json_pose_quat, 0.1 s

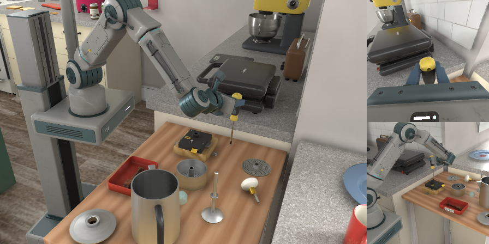R 662 -46 1020, 48 84 -28, 87 -50 0, 32. Base. Camera 737 -1060 1493, -22 84 -49, 96 26 3
{"arm": {"position": [0.662, -0.046, 1.020], "rotation": [0.303, -0.691, -0.400, -0.519], "gripper": 0.032}, "base": [0.000, 0.000, 0.000]}

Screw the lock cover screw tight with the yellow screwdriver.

{"arm": {"position": [0.662, -0.046, 1.016], "rotation": [0.297, -0.699, -0.405, -0.509], "gripper": 0.030}}
